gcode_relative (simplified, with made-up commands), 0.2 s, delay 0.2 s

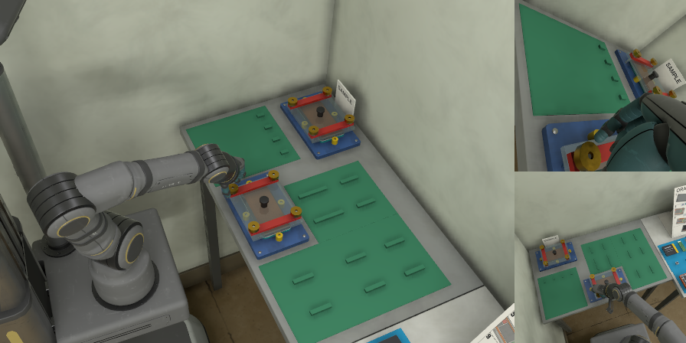R 348 93 864, 0 0 -100, 74 67 0, 23, tips 13 15 105, 13 64 105, 5 36 63. Base. Camera 89 -765 1923, 23 62 -75, 94 -35 0

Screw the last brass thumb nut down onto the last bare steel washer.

G91 G1 X0.5 Y-0.8 Z-0.8 A0.0 B0.0 C6.4 S22.2
